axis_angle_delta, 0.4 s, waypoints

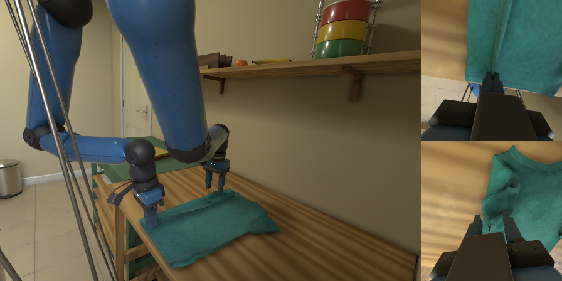R 520 81 51, 2 1 -100, 35 -94 0, 45. L 237 39 27, 17 0 -99, 0 -100 0, 4. Base. Camera 6 -446 397, 65 73 -21, 75 -65 8

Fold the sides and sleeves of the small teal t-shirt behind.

right position: -0.3 0.1 -2.3; rotation: -0.17 0.40 0.90 3.0
left position: 0.0 0.0 0.0; gripper: 0.6
base: 0.0 0.0 0.0
